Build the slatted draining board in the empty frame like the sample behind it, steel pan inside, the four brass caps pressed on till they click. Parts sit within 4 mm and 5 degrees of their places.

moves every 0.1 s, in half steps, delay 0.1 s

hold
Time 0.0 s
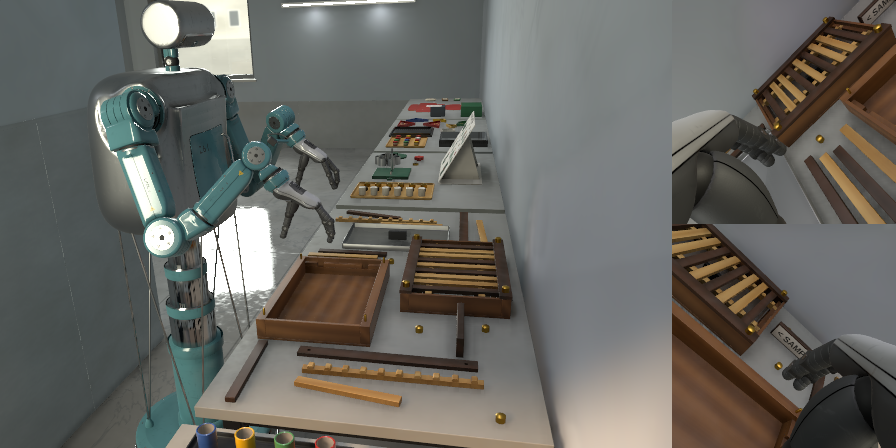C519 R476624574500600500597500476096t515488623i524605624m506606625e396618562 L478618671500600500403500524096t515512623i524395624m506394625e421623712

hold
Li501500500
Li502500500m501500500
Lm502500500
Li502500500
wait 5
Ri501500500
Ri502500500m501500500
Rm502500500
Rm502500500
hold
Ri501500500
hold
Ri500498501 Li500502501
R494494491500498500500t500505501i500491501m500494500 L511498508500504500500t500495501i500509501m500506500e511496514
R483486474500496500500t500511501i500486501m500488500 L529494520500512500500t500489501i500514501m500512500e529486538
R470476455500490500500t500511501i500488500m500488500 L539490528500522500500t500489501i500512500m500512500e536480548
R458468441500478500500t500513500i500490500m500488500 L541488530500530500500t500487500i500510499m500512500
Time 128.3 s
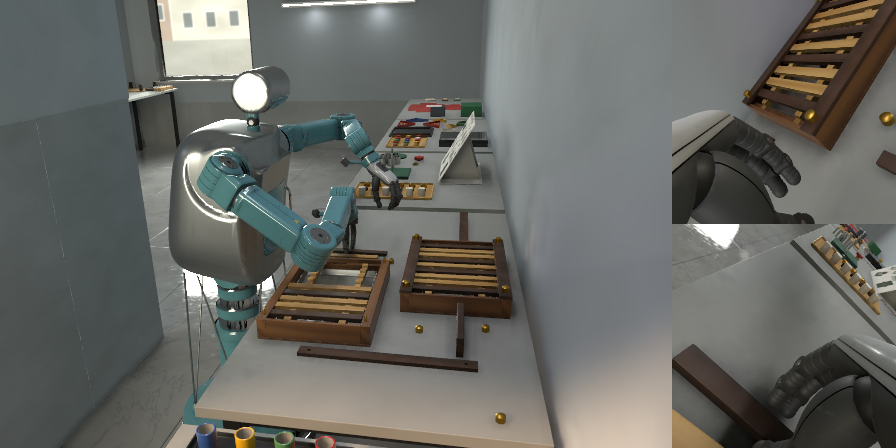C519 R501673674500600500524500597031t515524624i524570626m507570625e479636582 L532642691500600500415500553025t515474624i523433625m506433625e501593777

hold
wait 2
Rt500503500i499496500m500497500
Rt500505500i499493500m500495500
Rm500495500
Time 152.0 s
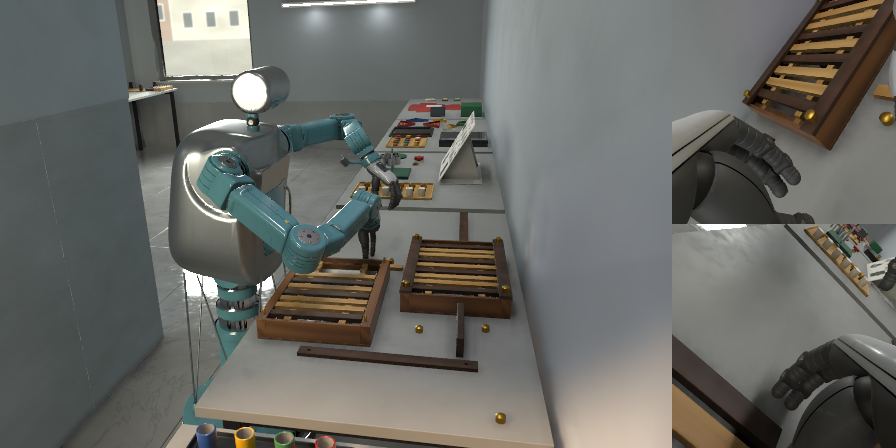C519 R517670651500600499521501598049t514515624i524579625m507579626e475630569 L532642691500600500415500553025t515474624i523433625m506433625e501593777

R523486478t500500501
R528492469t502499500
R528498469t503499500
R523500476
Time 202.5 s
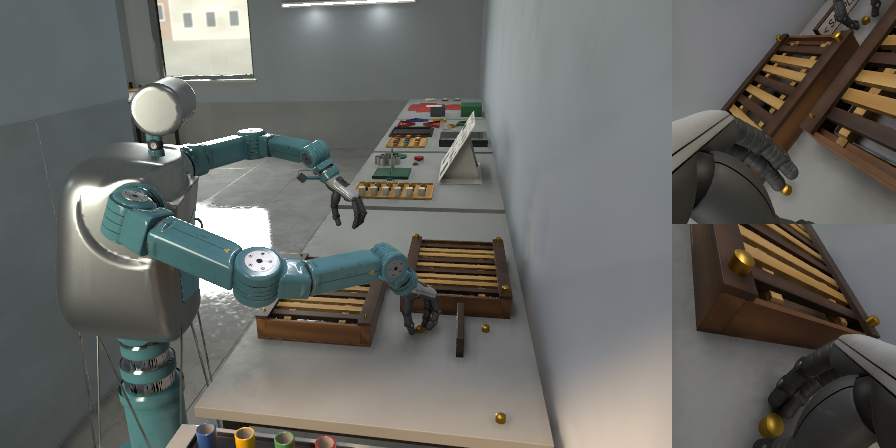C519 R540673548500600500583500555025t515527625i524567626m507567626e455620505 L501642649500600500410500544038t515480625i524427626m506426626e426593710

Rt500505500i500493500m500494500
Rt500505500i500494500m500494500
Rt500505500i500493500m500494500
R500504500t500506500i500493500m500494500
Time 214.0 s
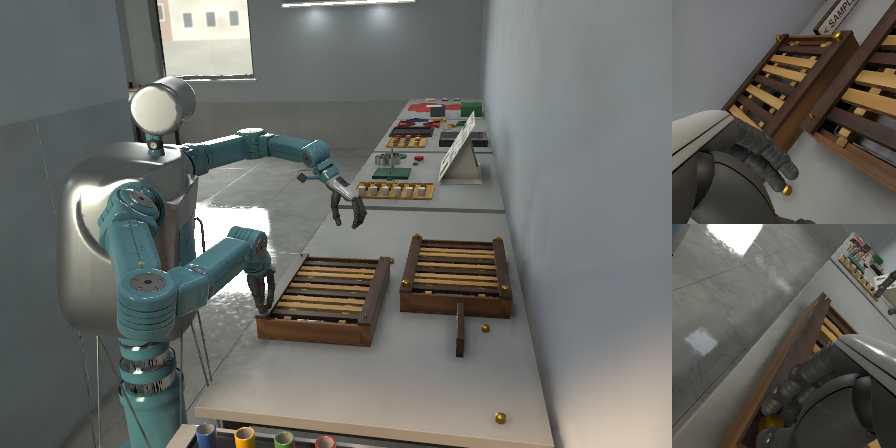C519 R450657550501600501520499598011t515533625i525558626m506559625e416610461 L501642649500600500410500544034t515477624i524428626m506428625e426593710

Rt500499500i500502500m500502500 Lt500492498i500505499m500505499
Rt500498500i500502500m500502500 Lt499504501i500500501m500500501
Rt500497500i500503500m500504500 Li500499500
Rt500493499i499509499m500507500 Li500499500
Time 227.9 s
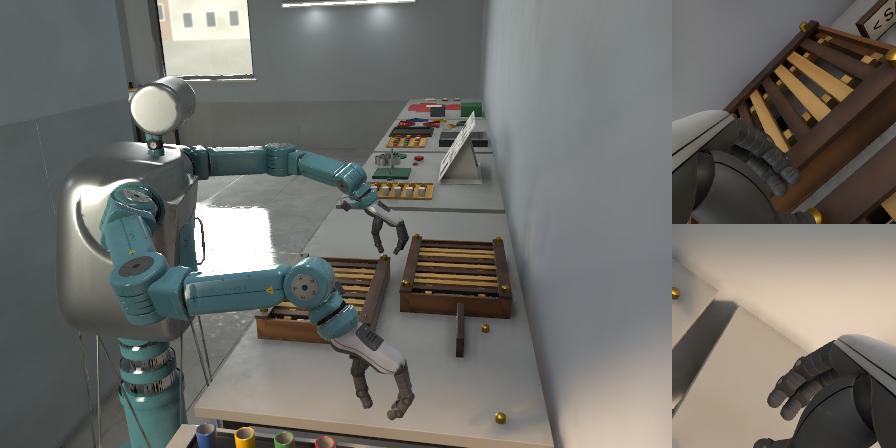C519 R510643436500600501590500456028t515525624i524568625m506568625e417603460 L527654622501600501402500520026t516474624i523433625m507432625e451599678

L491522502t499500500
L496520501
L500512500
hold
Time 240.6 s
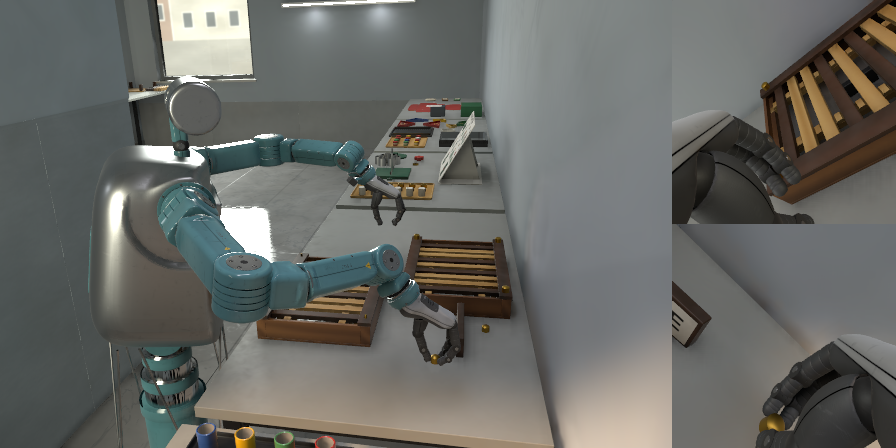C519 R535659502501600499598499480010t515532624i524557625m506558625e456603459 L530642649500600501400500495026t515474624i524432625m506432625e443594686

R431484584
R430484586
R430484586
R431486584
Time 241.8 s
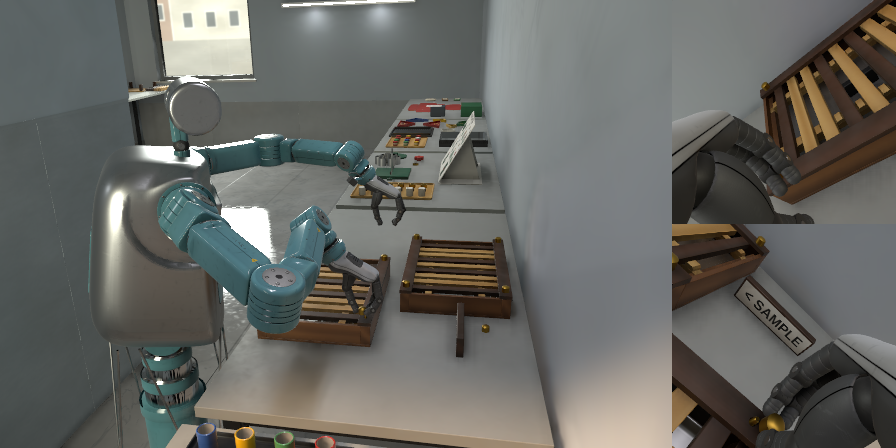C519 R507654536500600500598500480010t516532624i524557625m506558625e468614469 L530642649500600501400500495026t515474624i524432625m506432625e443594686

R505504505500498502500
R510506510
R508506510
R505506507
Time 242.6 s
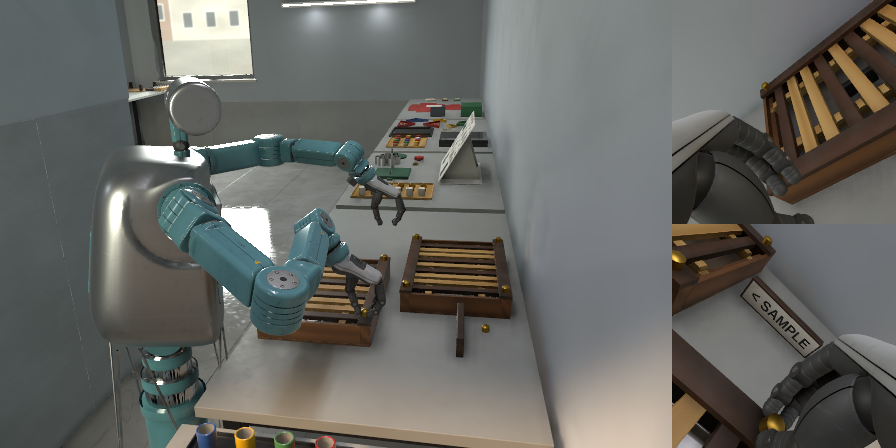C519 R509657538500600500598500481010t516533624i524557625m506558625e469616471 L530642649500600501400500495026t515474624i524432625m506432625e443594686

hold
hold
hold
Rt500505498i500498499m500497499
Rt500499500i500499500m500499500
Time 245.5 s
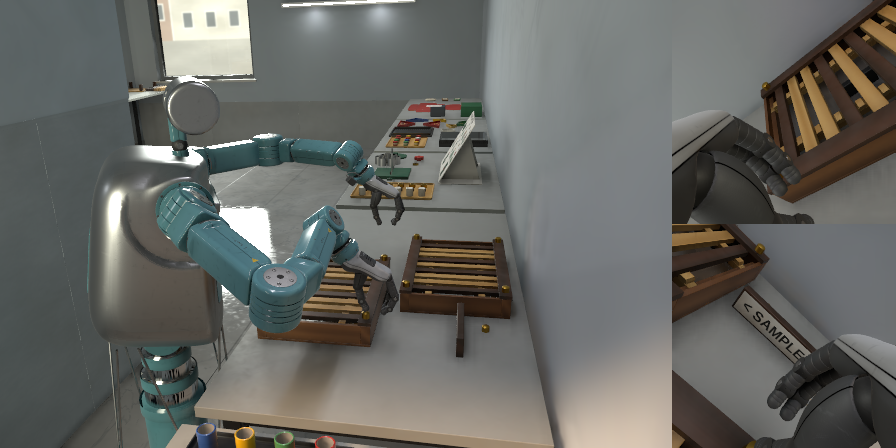C519 R514654538500600502598500481026t515527624i524567625m507567626e469615471 L530642649501600501400501495026t515474624i524432625m506432625e443594686

R499532496t501499502
R496520497
R496508499
R498496500t500497501
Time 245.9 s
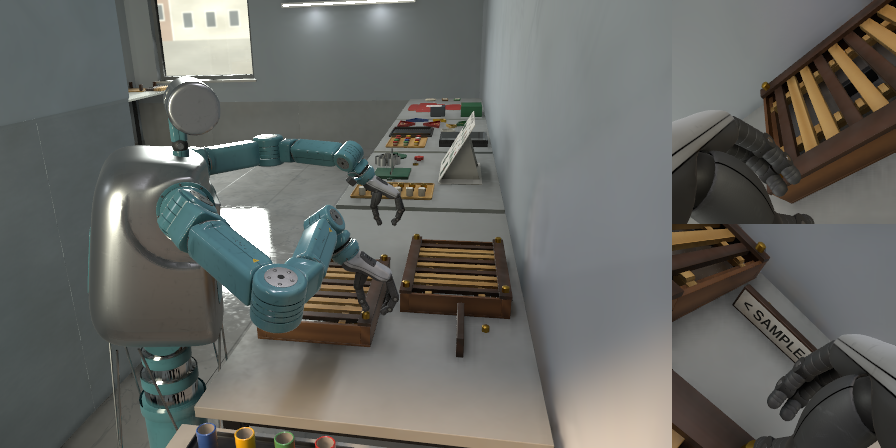C519 R514654538499600501598501481024t515528625i524567625m507567626e470615471 L530642649500600501400500495026t515474624i524432625m506432625e443594686

R492492500
R479492504
R473502505t500500499
R479516504t500501499
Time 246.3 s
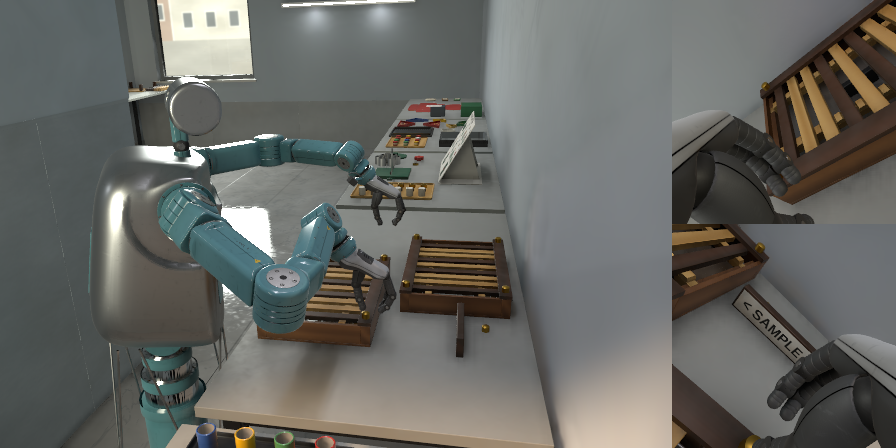C519 R510653538500600500598500481027t515525625i524567625m507567626e470615471 L530642649500600501400500495026t515474624i524432625m506432625e443594686

R487522504
R493522503
R498516500
hold
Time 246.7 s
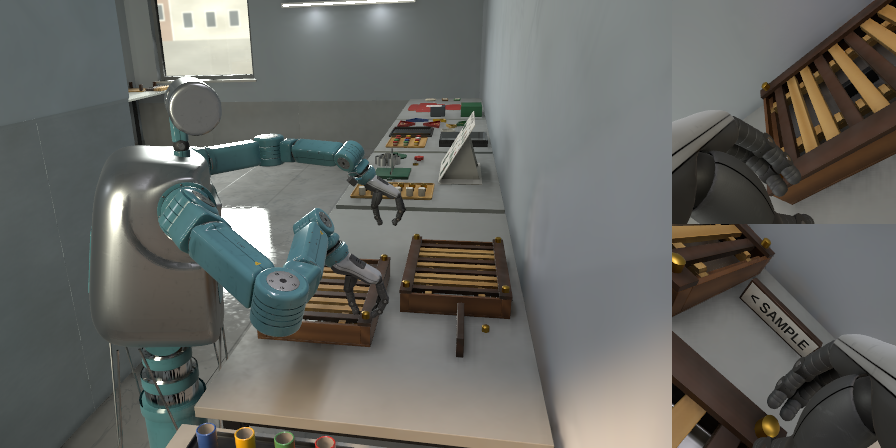C519 R508657538500600500598500481026t515526625i524567625m507567626e469617471 L530642649500600501400500495026t515474624i524432625m506432625e443594686

hold
hold
Rt500505500i500496500m500494500
hold
Rt500505500i500495500m500494500
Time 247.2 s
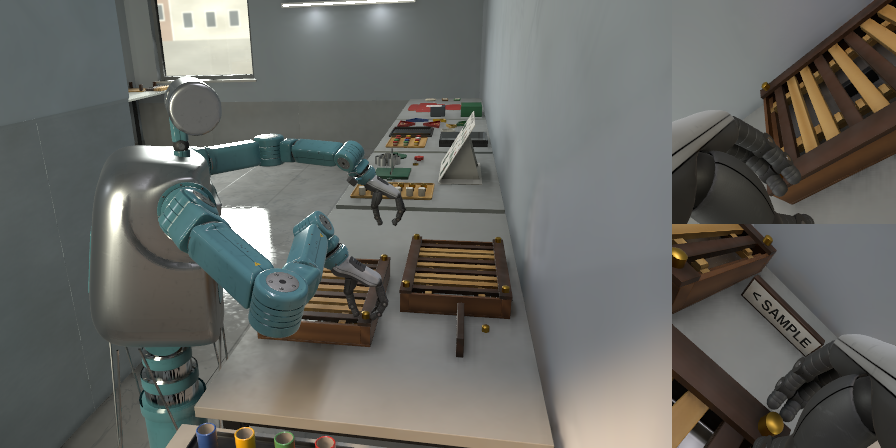C519 R508657538500600500598500481018t516530625i524564625m507562626e469617471 L530642649500600501400500495026t515474624i524432625m506432625e443594686

Rt500505500i500495500m500494500
Rt500505500i500495500m500494500
Rt500505500i500495500m500499500
Rt500503499i500499500m500498499
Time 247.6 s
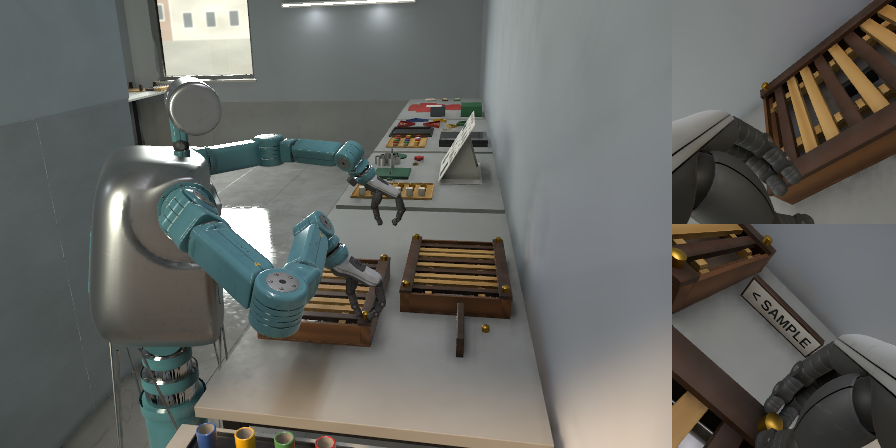C519 R509657538500600500598500481012t516533625i524560626m507559626e469617471 L530642649500600501400500495026t515474624i524432625m506432625e443594686

Rt500507498i499498499m499496498
Rt500509497i499497498m499494497
Rt500507498m500495498
R500500500t501508498i500495499m500494498
R502496500
hold
R500496502
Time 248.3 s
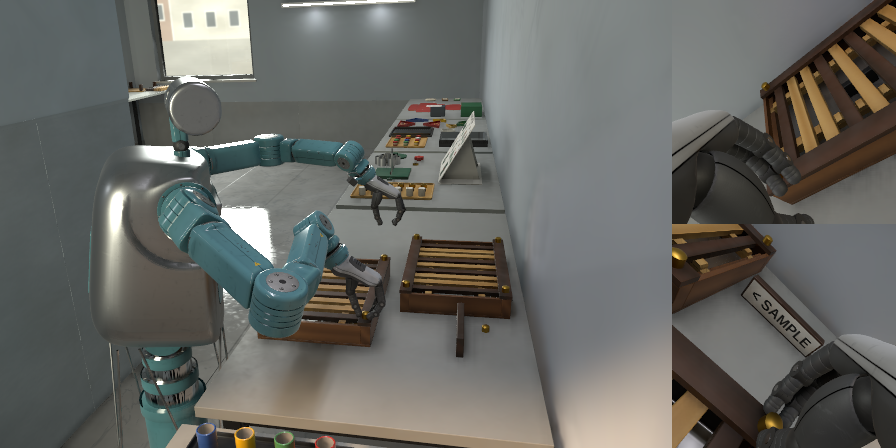C519 R509657538500600500598500481011t515533625i524559626m506558626e469616471 L530642649500600501400500495026t515474624i524432625m506432625e443594686

Rt501510497
Rt501511496i499495498m500494497
Rt501512496m500493497
Rt501506498i499497499m500497498
Rt500500501i500500501m499500500
Rt500499500i500501500m500501500
Rt500498500i500502500m500502500
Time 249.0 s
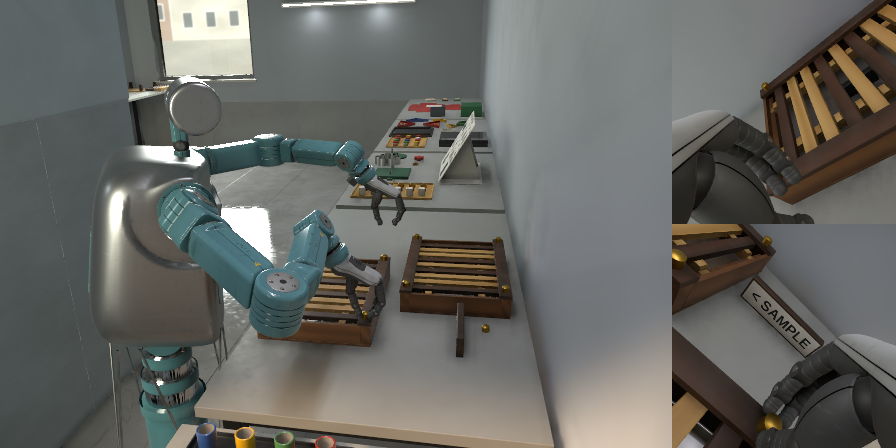C519 R509657538501600500598500481013t515532625i524560626m506559626e469616471 L530642649500600501400500495026t515474624i524432625m506432625e443594686

R500500500t500498500i500503500m500502500
Rt500497500i500503500m500503500
Rt500493500i500507500m500509499
Rt500495499m500507499
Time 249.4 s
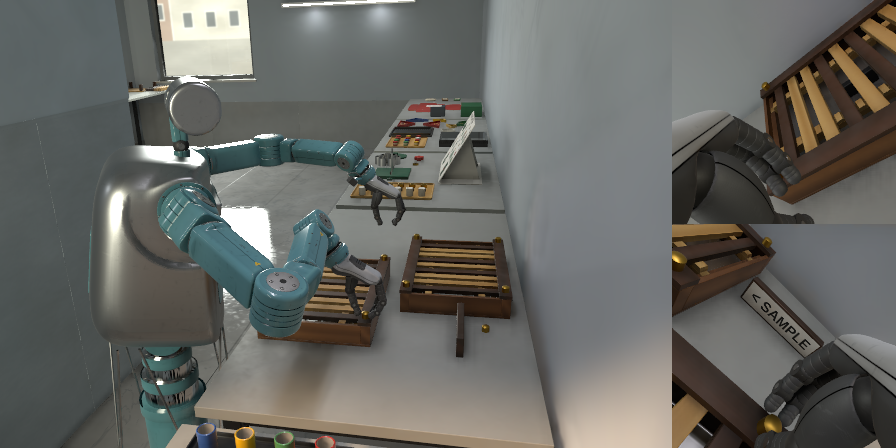C519 R509657539500600500598500481020t515529625i524564626m506564626e469616471 L530642649500600501400500495026t515474624i524432625m506432625e443594686

hold
Ri499501500m500501500
hold
hold
R500494500
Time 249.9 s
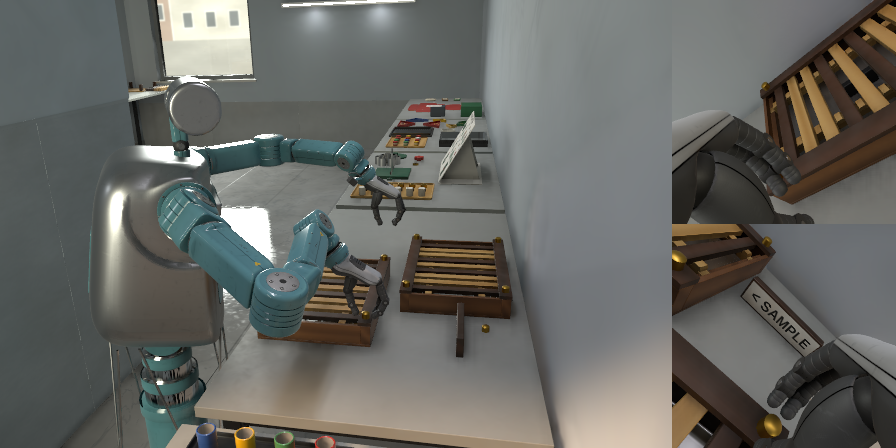C519 R509657538500600500598500481028t515526624i523568626m506568626e469616471 L530642649500600501400500495026t515474624i524432625m506432625e443594686

R500482500
R506470501
R516460503e515482507
R540464506
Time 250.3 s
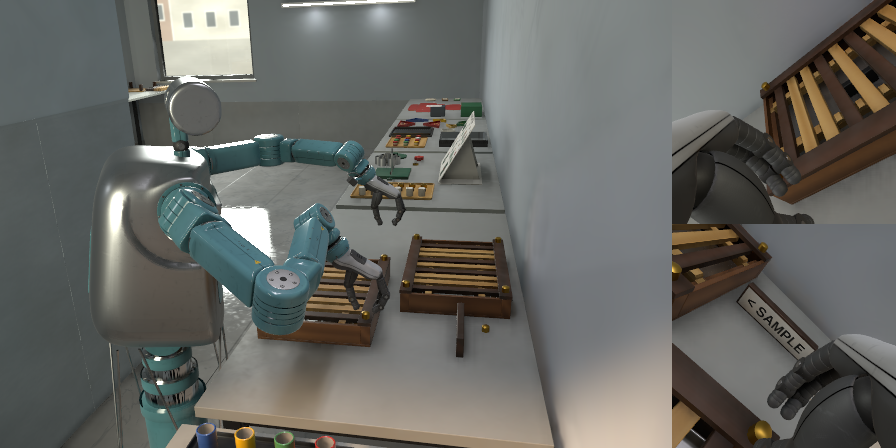C519 R511650539501600500598500481028t515526624i523568626m506568626e471614472 L530642649500600501400500495026t515474624i524432625m506432625e443594686

R568482507
R588502511
R595512512
R597518513
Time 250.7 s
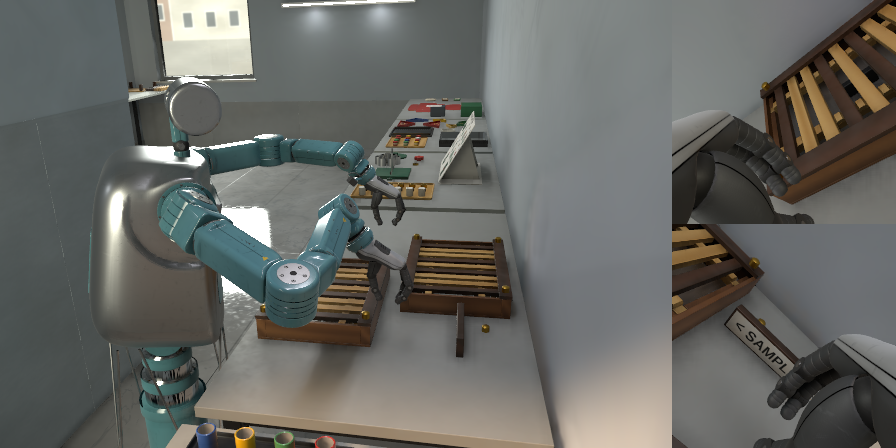C519 R530650541500600500598500481028t515526624i523568626m506568626e476615478 L530642649500600501400500495026t515474624i524432625m506432625e443594686

R598518511
R598520511
R600520511e531502551
R599520513e532498555
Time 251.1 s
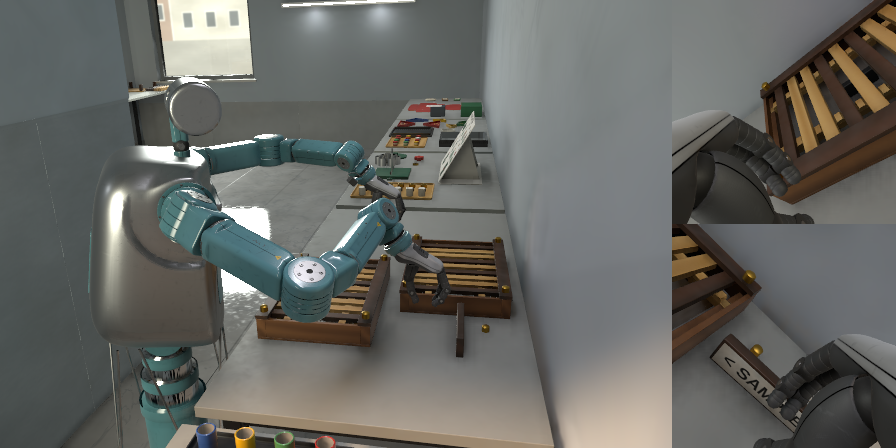C519 R551654544499600500598501481028t515526624i523568626m506568626e482617488 L530642649500600501400500495026t515474624i524432625m506432625e443594686

R597518513
R593520512
R588518509
R572518508
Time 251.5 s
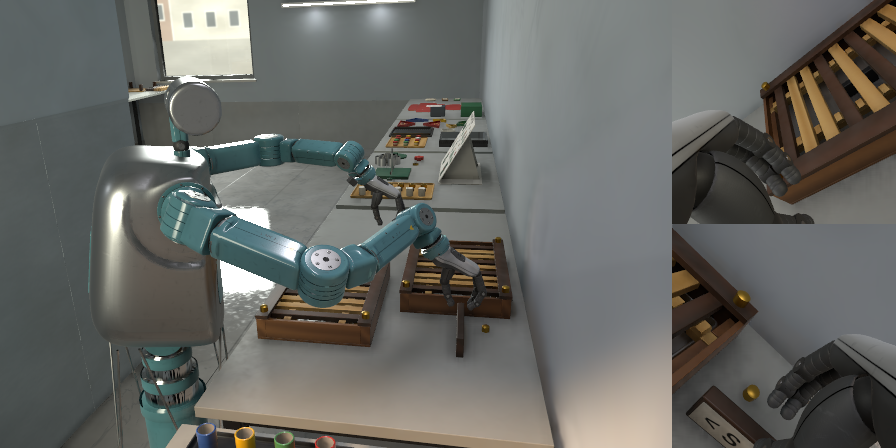C519 R570658546499600500598501481028t515526624i523568626m506568626e489617502 L530642649500600501400500495026t515474624i524432625m506432625e443594686

R550520506
R528520503
R512510500
hold
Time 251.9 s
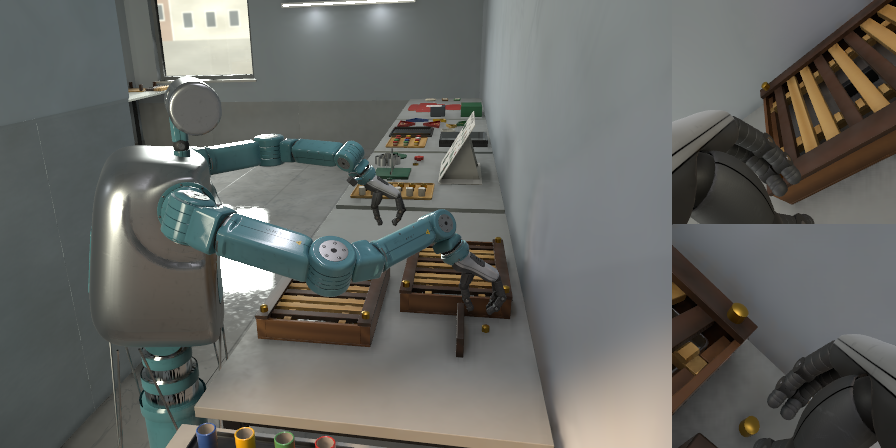C519 R575661547500600500598500481028t515526624i523568626m506568626e491617509 L530642649500600501400500495026t515474624i524432625m506432625e443594686

hold
hold
R511520498
R519538498
R517548497500502502500
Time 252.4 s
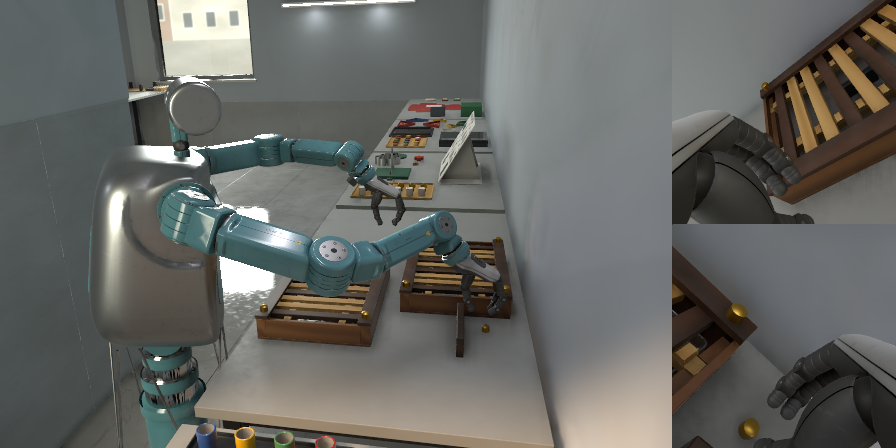C519 R577664546500600500598500481028t515526624i523568626m506568626e491618511 L530642649500600501400500495026t515474624i524432625m506432625e443594686

R510546500
R504536499
R500526498
R500512500
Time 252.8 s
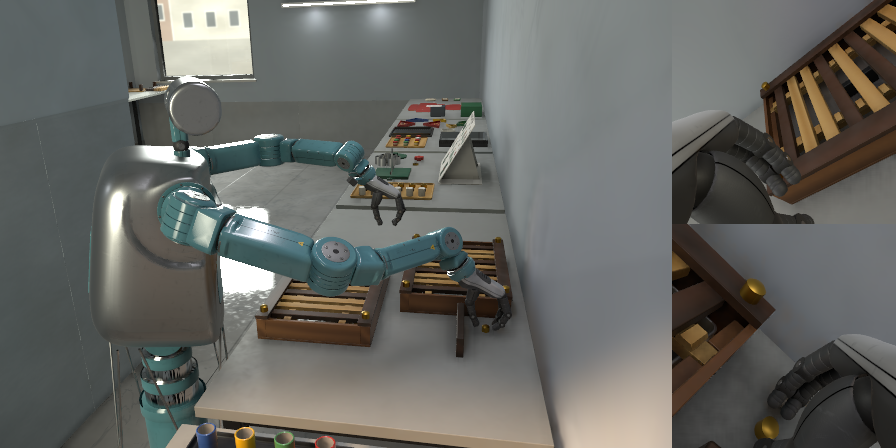C519 R579672546499600500598501480028t515526624i523568626m506568626e491620515 L530642649500600501400500495026t515474624i524432625m506432625e443594686

hold
hold
Rt500504501i501494500m500494500
hold
Rt500504500i500493499m500494499
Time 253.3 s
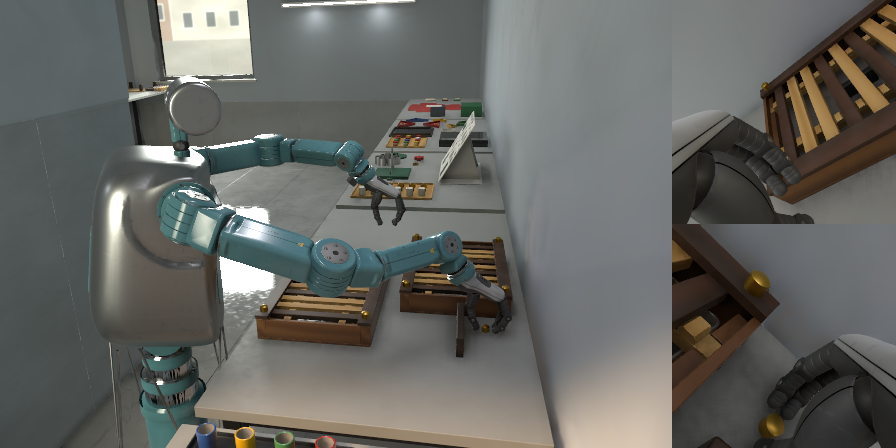C519 R579673546500600500598500480021t515528625i524564626m506564626e491620515 L530642649500600501400500495026t515474624i524432625m506432625e443594686

Rt500506500i500493500m500494500
R500502500i500494500m500495500
Rt500505500i500495500m500495500
Rt500502499i499498499m500499499
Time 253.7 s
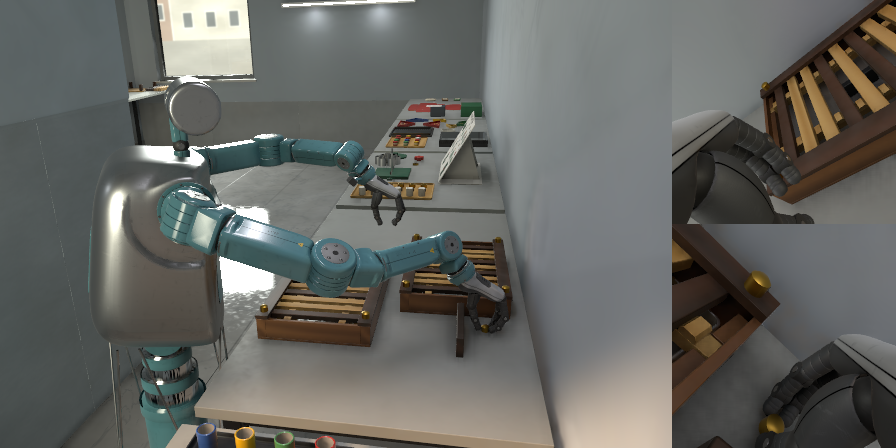C519 R579673546500600500598500480013t515531625i524558626m506559626e491620515 L530642649500600501400500495026t515474624i524432625m506432625e443594686

Rt500506498i499497499m500498499
Rt501510497i499495498m500496498
Rt501512496i499494498m500495498
R500500500
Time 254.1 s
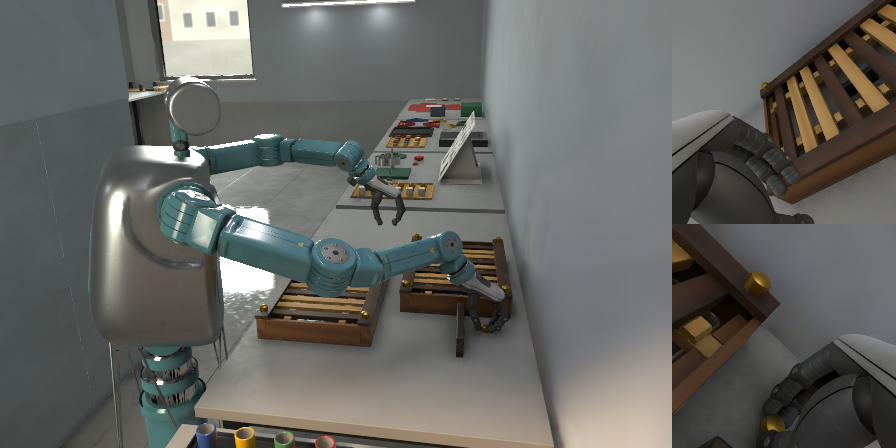C519 R579673546500600500598500480011t515532624i524557626m507559625e491620515 L530642649500600501400500495026t515474624i524432625m506432625e443594686

R500496500t501511497m499494498
R500488500
R500480500
R500472500
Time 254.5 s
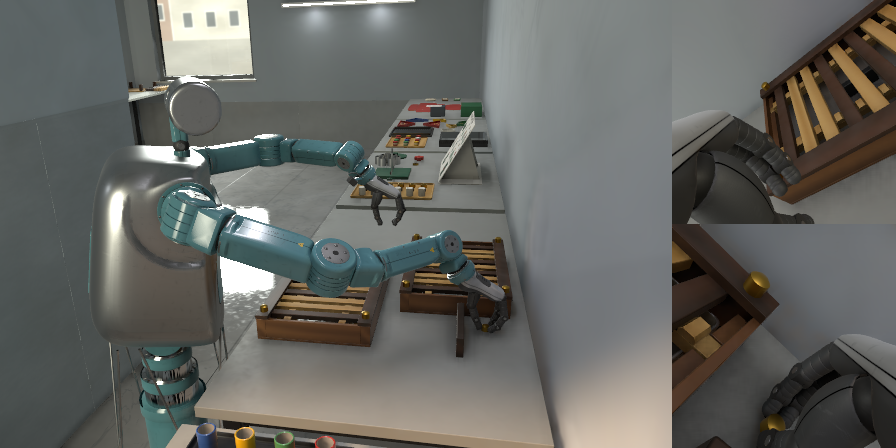C519 R578672546499600500598501480010t515533624i524557626m506559626e491619514 L530642649500600501400500495026t515474624i524432625m506432625e443594686

R500468500
R500472500
hold
hold
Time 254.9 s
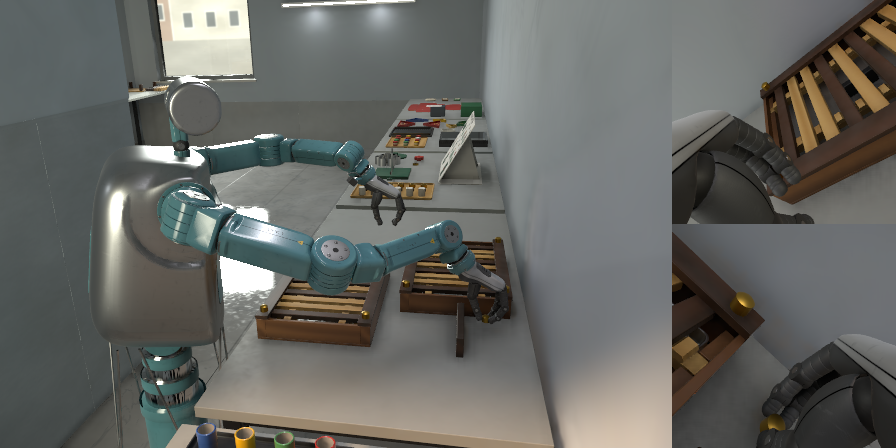C519 R578666546500600500598500480010t515533624i524557626m506559626e491618513 L530642649500600501400500495026t515474624i524432625m506432625e443594686

hold
R495480505e502488492
R486462511e501484484
R462460529500496500500e497494475
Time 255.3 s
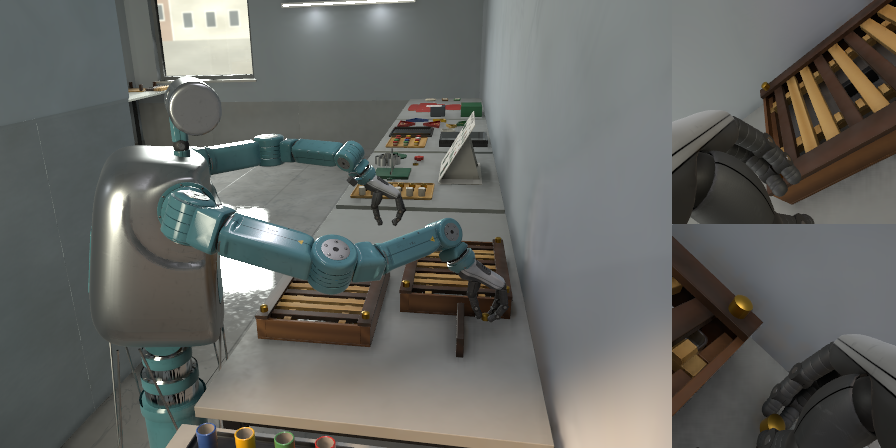C519 R578663547500600500598500480010t515533624i524557626m506559626e492616512 L530642649500600501400500495026t515474624i524432625m506432625e443594686

R438472547500492500500e491506472
R423476559500488500500e491508474
R419476562500484500500
R416480563500482502500
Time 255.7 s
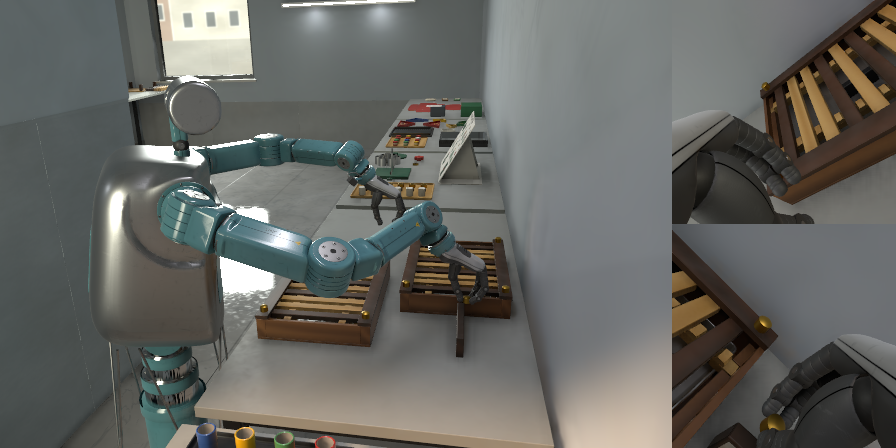C519 R562656559501600500599499488010t515533624i524557626m506559626e490617506 L530642649500600501400500495026t515474624i524432625m506432625e443594686

R416480563500480502500
R416482565500480502500
R416484565500480502500
R416490565500480502500e503504515
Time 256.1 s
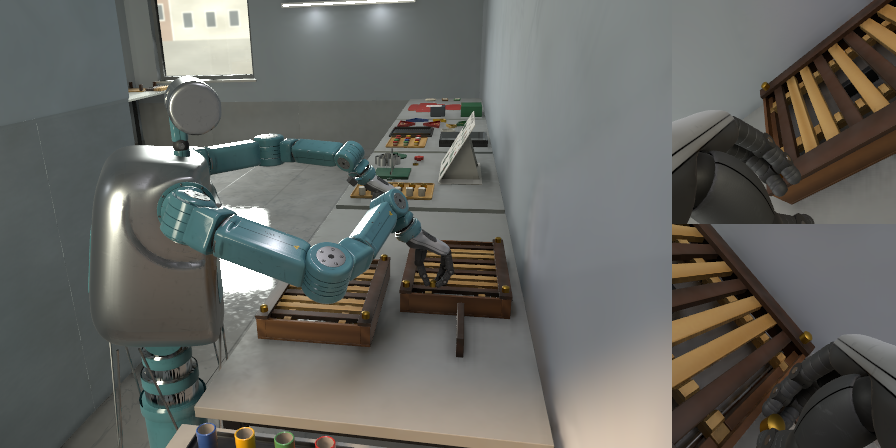C519 R544652572501600499600499503010t515533624i524557626m506559626e489619506 L530642649500600501400500495026t515474624i524432625m506432625e443594686

R416494565500480502500e504504519
R416496565500480502500e503508525
R416498565502480502500e502512533
R416502565502482500500e503512537
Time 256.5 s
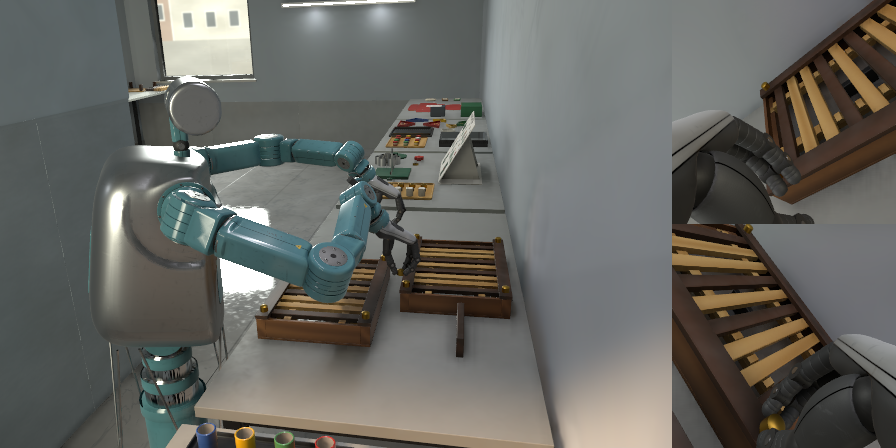C519 R526651586500600500598500518010t515533624i524557626m506559626e490621512 L530642649500600501400500495026t515474624i524432625m506432625e443594686

R416504565500482500500
R416502563500480502500
R416502563500480502500
R416504563500480500500
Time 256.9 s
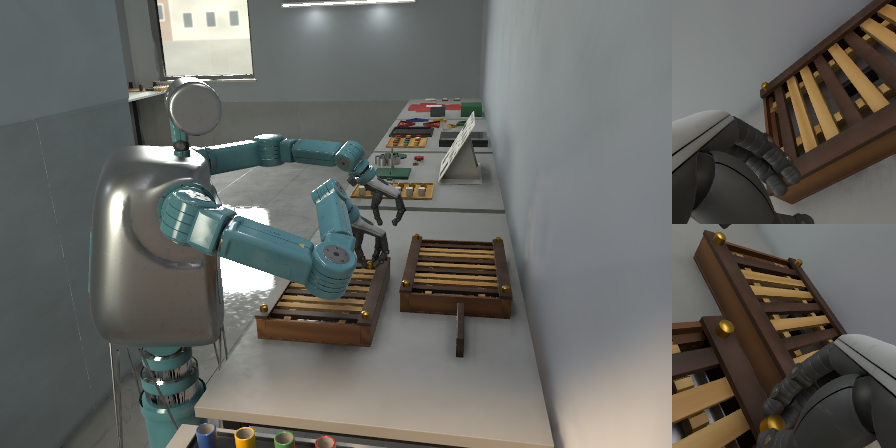C519 R510651598500600500595500530010t515533624i524557626m506559626e490624522 L530642649500600501400500495026t515474624i524432625m506432625e443594686

R416504565500480500500
R416504565500480502500
R416502565500480502500e498490565
R416502565500480500500e504462564
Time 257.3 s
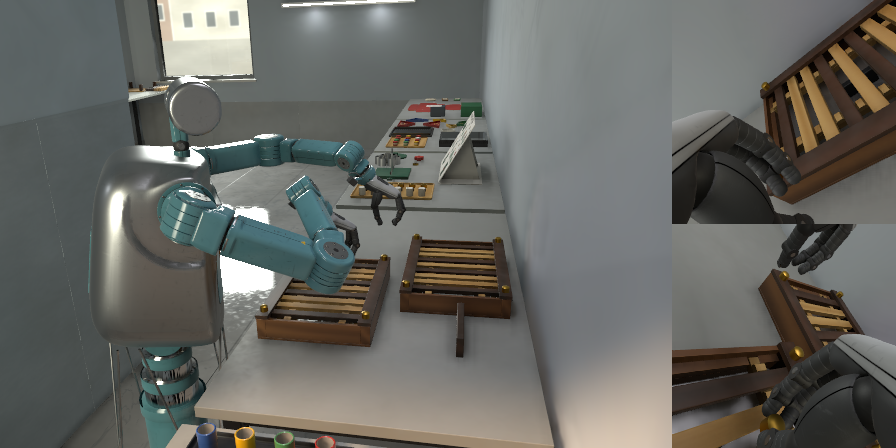C519 R489652614500600499589501545010t515533624i524557626m506559626e489625536 L530642649500600501400500495026t515474624i524432625m506432625e443594686

R416502563502482500500e504456566
R421504560502486500500e497458569
R428504555500490502500e487474569
R445504542e481492555
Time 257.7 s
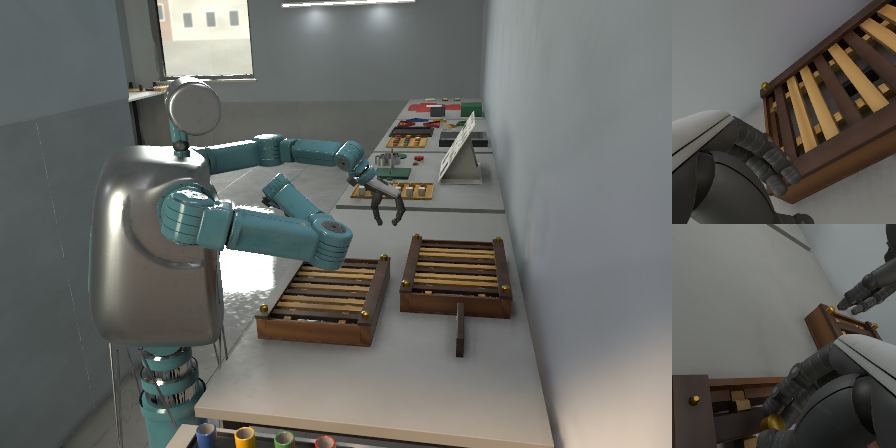C519 R472653627500600500584500555010t515533624i524557626m506559626e488617551 L530642649500600501400500495026t515474624i524432625m506432625e443594686

R462508527500498500500
R481508513
hold
hold
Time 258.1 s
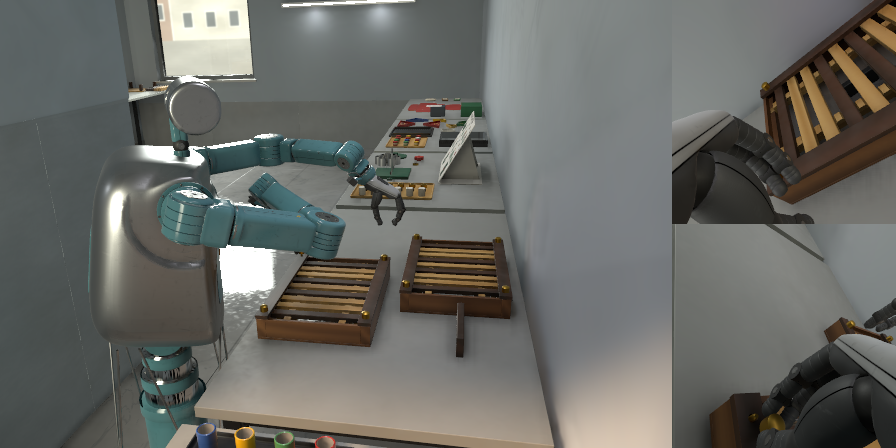C519 R467654631500600499583500555010t515533624i524557626m506559626e485617556 L530642649500600501400500495026t515474624i524432625m506432625e443594686

hold
R502502511e501492506
R502504521502500500500e500486512
R501504516t501510498m500494497e500484510
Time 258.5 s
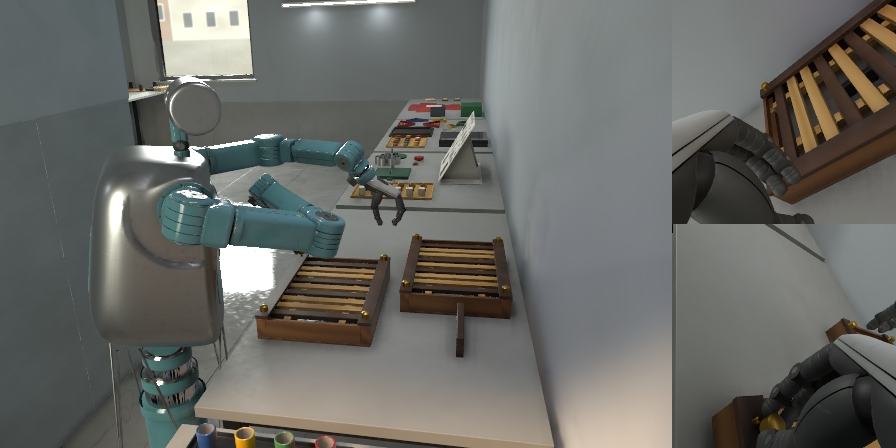C519 R467655633500600500583500555010t515533624i524557626m506559626e485616557 L530642649500600501400500495026t515474624i524432625m506432625e443594686

R500506508e501486506
R500508502
R500508502
R500508500
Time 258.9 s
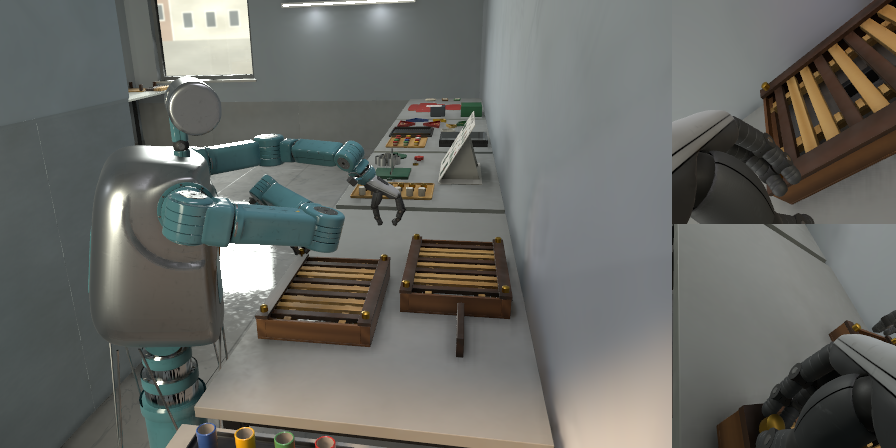C519 R467656634500600500583500555010t515532625i524557625m506558625e485614558 L530642649500600501400500495026t515474624i524432625m506432625e443594686

R502506500
R502504500
hold
hold
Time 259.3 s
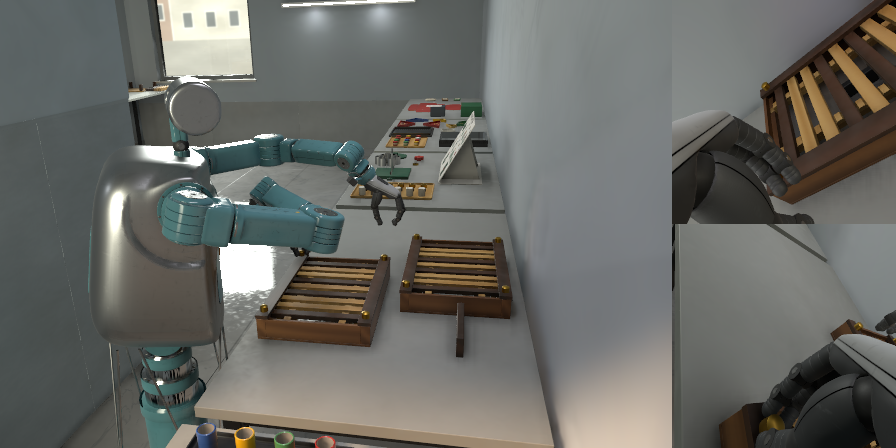C519 R467657634500600500583500555010t515532625i524557625m506558625e485615558 L530642649500600501400500495026t515474624i524432625m506432625e443594686

hold
Rt500506498i499497499m500497499
Rt500501500i500500501m500499500
Rt500499500i500501500m500501500
Rt500499500i500502500m500502500
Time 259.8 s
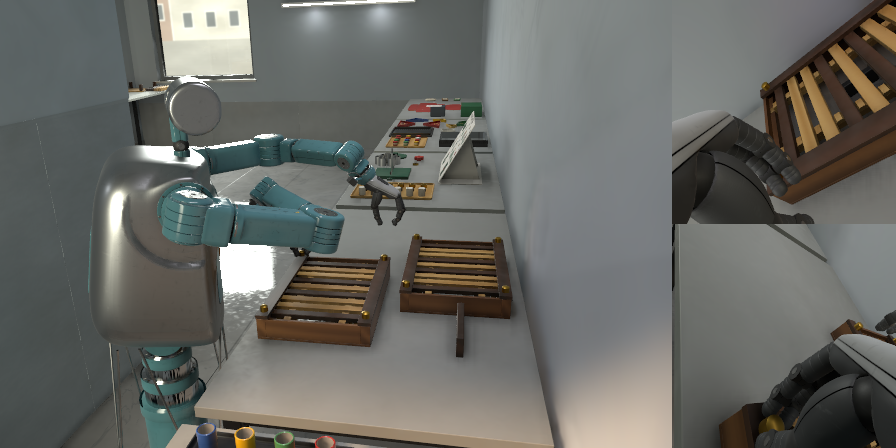C519 R467657634500600500583500555013t515530625i524558626m506559625e485615558 L530642649500600501400500495026t515474624i524432625m506432625e443594686

Rt500498499i500503499m500503499
Rt500498500i500503500m500503500
Rt500493500i500508500m500507500
Rt500496500
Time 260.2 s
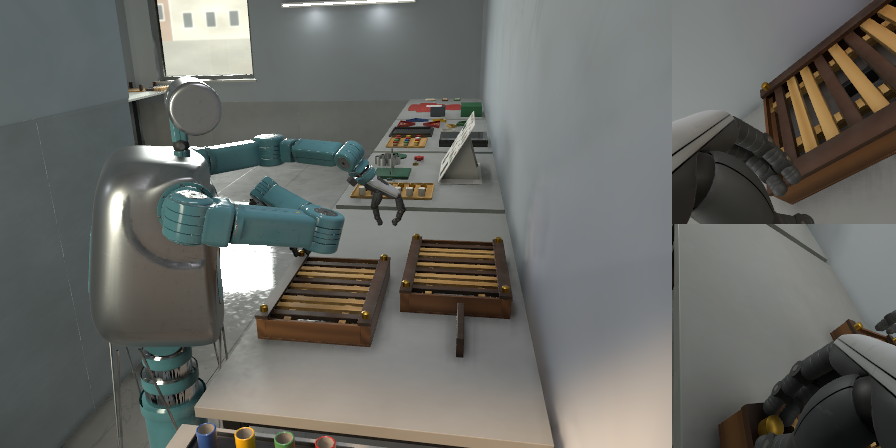C519 R467657634500600500583500555020t515528625i524562626m506563625e485615558 L530642649500600501400500495026t515474624i524432625m506432625e443594686

Rt500498500
hold
Rt501501500i500501500
hold
R500494500
R502484500498500500500e503478505
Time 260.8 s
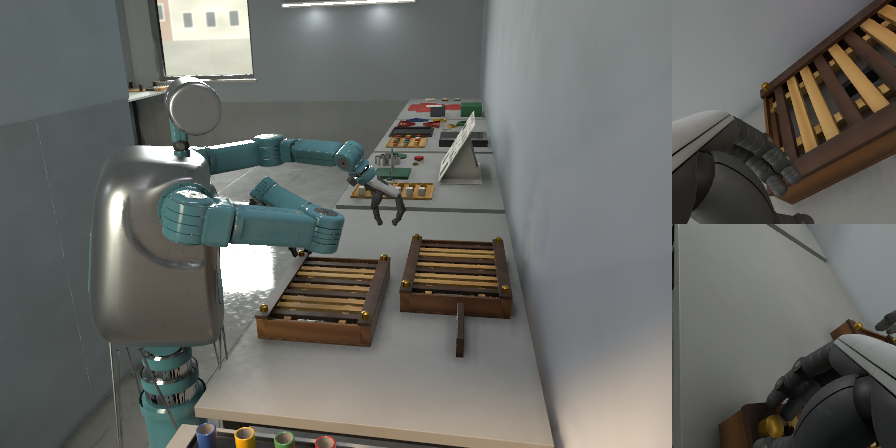C519 R467656634500600500583500555026t515526625i524567626m506567625e485615558 L530642649500600501400500495026t515474624i524432625m506432625e443594686

R507478503e507464505
R518480512e507464503
R522486512
R517494509
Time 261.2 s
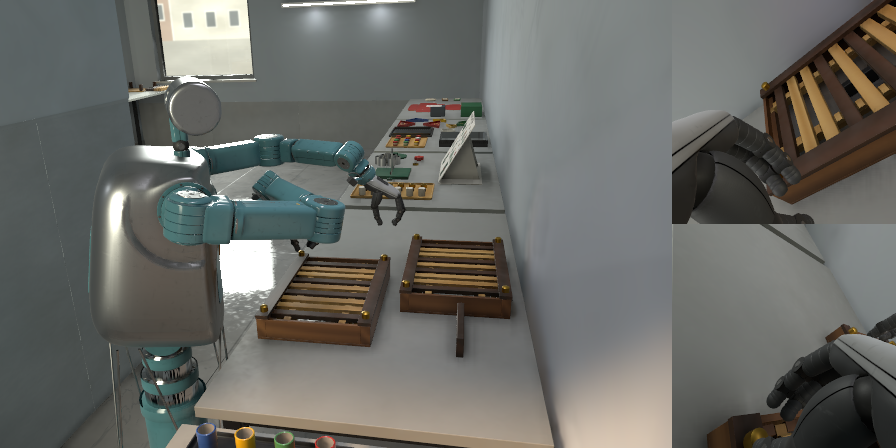C519 R471653636500600499583500555026t515526625i524567626m506567625e487608559 L530642649500600501400500495026t515474624i524432625m506432625e443594686

R507504505
R502514502
R500520500
R500524498
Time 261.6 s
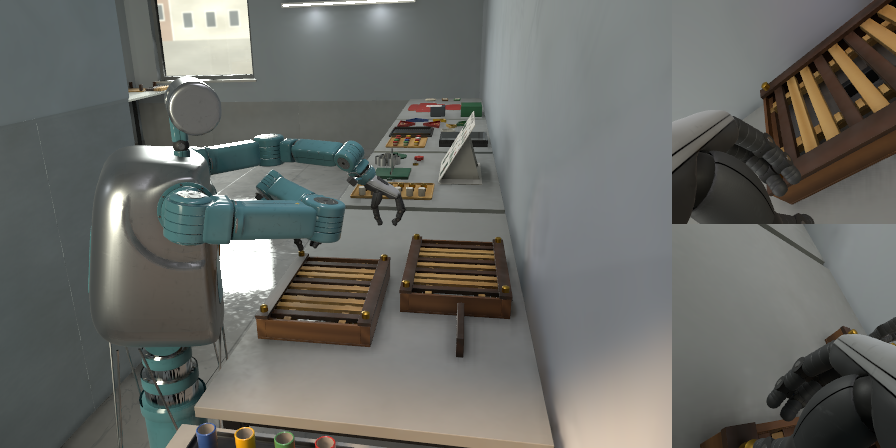C519 R471654637500600500583500555027t515525625i524567626m506567625e486609559 L530642649500600501400501495026t515474624i524432625m506432625e443594686

R502530498
R505534497t500502500
R507538497t501502500
hold
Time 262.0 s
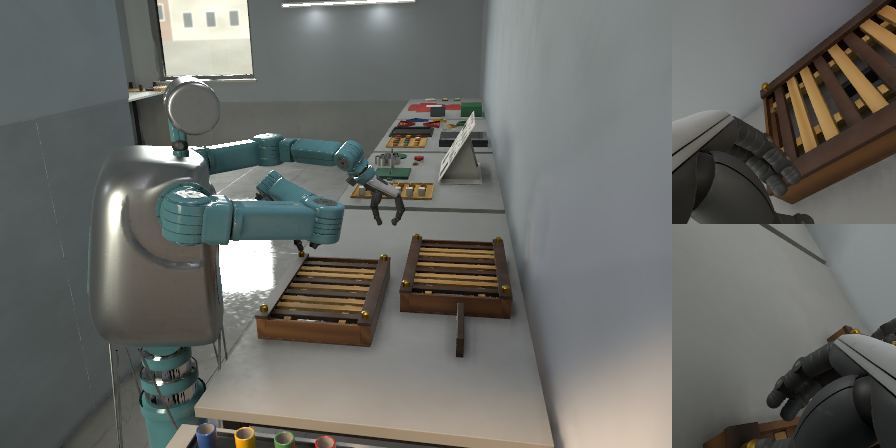C519 R471654637499600500583501556026t514526624i524567626m506567625e486610558 L530642649501600501400501495026t515474624i524432625m506432625e443594686

R507538495
R504502503500500500500m500501500 L504504503
hold
Rt501500500
